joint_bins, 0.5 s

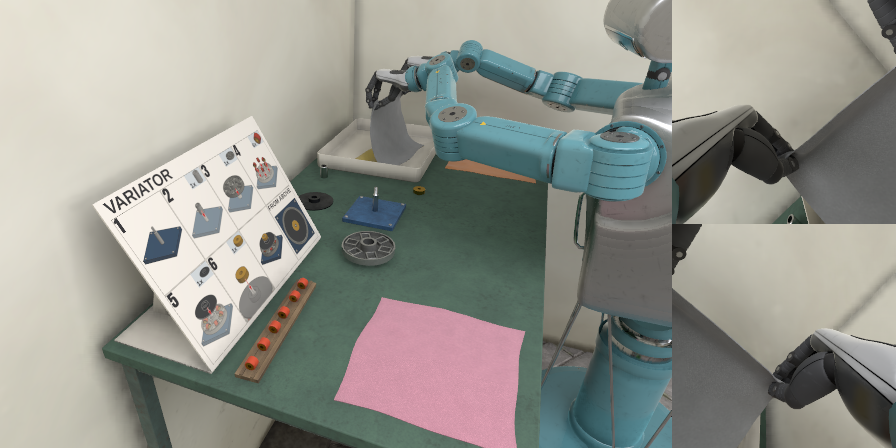R joints 94 24 -57 63 39 -44 28, 825 -162 187, 53 12 -84, 82 18 54, 0, tips 16 32 123, 22 45 124, 5 46 125. L joints 101 1 -71 61 11 -76 69, 783 34 188, 53 12 -84, -82 -18 -54, 0, tips 16 -34 123, 20 -46 124, 4 -43 124. Torso joints 159. Base. Camera -37 1072 565, 59 -63 -50, -73 -68 0

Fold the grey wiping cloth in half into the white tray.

120 117 128 104 115 158 127 0 128 128 128 128 128 128 128 128 128 119 125 120 112 110 150 142 0 128 128 128 128 128 128 128 128 128 128 128 128 128
